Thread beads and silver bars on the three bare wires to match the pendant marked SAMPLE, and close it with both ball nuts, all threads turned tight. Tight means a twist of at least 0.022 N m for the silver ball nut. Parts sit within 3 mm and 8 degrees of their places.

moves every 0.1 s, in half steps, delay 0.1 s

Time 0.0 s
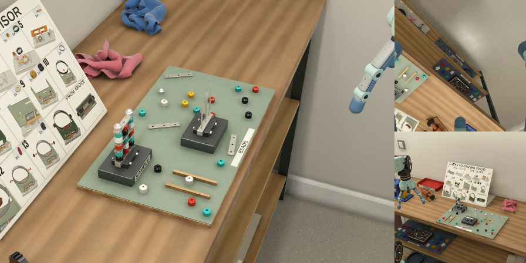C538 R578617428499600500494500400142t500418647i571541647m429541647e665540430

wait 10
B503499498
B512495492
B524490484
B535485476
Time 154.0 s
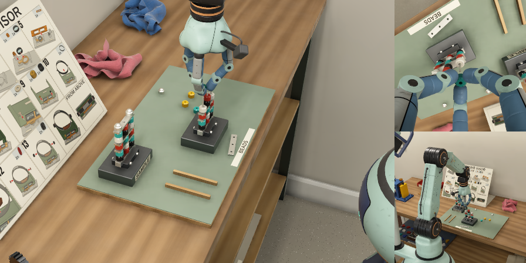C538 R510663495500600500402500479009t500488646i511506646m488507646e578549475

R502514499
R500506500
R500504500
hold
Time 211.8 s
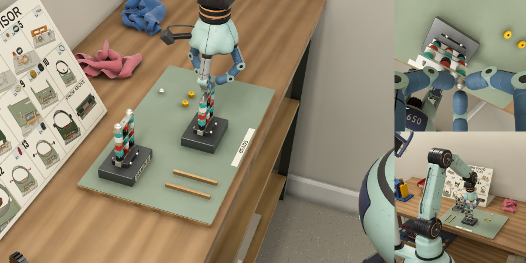C538 R515670507500600500522500598015t500484632i513508632m487508632e575551480

R500500500498384499500
R500500500498384499500
R500500500498384501500
R500500500498382501500
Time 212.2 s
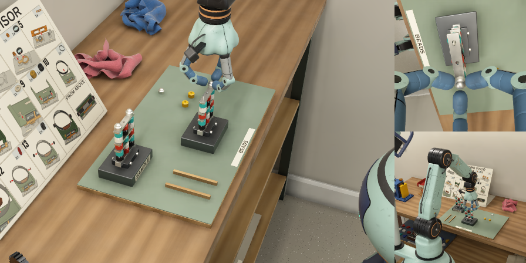C538 R515670507500600500438500578015t500484632i514508633m486508633e575551480

R500500500500382500500
R500500500500384500500
R500500500498382499500
R500500500498384499500
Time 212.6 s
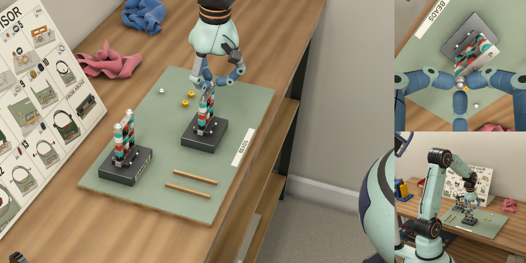C538 R514670506500600500400500500015t500484632i514508633m486508633e575551480

R500500500500384500500
R500500500500382500500
R500500500498384499500
R500500500498384499500
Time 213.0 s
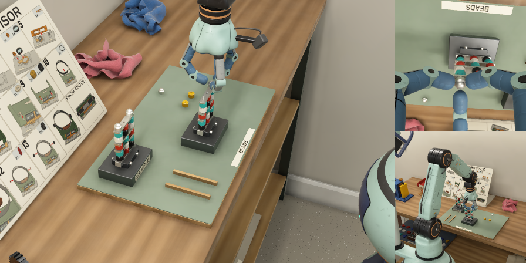C538 R515669506500600500446500416015t500484632i514508633m486508633e575551480

R500500500499382502500
R500500500499382502500
R500500500498382499500
R500502500498384499500
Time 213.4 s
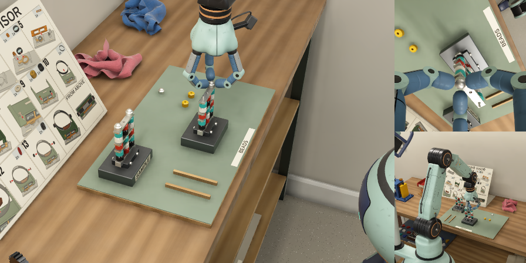C538 R515669507500600500521500402015t500484632i514508633m486508633e575551480

R500504500499392502500
R500504500500432500500
R500502500500476500500
hold
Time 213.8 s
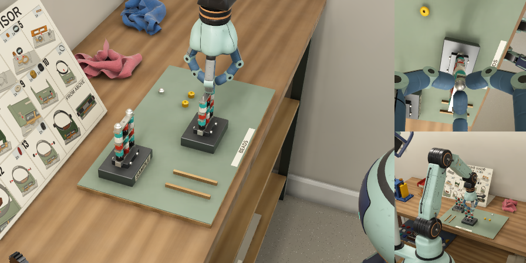C538 R515670507500600500582500442015t500484632i514508633m486508633e575551480

hold
R500500500500516500500t500505501i495497500m505497500
R500500500500538500500
R500500500500570500500t500505500i495497500m505497500
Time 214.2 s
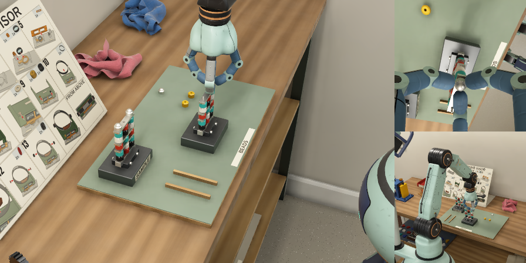C538 R514670507500600500579500439014t500485632i513507633m487507633e575551480

R500500500502600499500t500501499i498499498m502499498
R500500500502614499500t500502497i495497495m504498496
R500502500500616500500t500503497i494497495m505497495
R500500500500616500500
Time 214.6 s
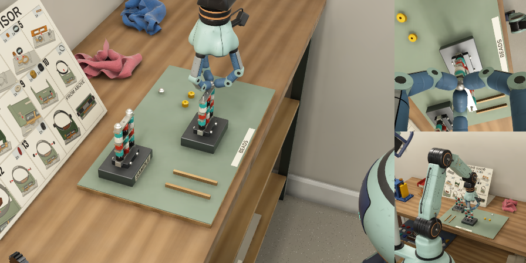C538 R515670506500600500512500401008t500488632i511506633m489506632e575551480

R500500500500614500500i495498497m504497497
R500502500502614501500
R499502502502616499500
R499502502501616498500
